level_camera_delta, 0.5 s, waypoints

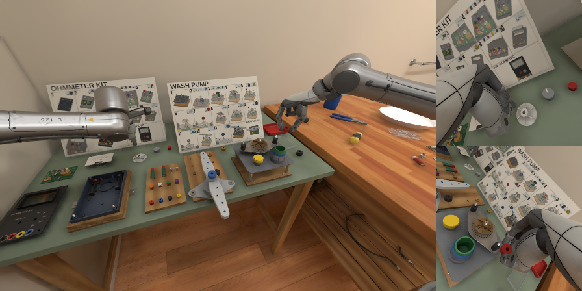R 251 299 521, -1 100 1, -75 -1 66, 15, tips 16 35 134, 26 68 135, 8 66 135, -11 46 60. L -336 378 536, 0 100 0, 52 0 -85, 0, tips 22 -47 87, 19 -51 134, 6 -47 80, -11 -44 71. Base. Camera 460, 0 59 81, 100 0 0

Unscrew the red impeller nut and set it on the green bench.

R560583506499520500485t502524491i497488496m499488495r500499501 L500500500500500500500t500499500i500500500m500500501r500500500 B500500500
